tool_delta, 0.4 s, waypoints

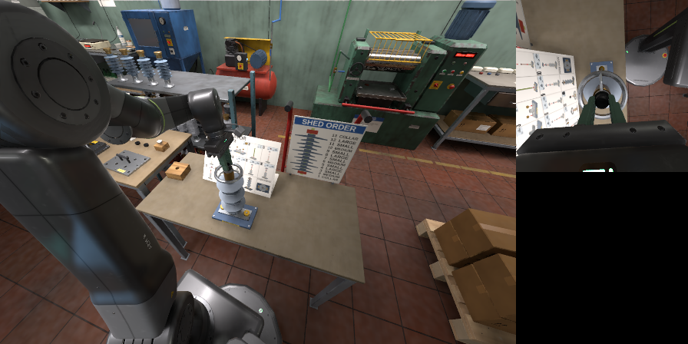R -113 427 466, 13 99 -4, -30 0 -95, 24. Base. Head -62 45. Camera 763, 0 71 71, 100 0 0

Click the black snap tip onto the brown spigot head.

R500500496500500500476 B500500500
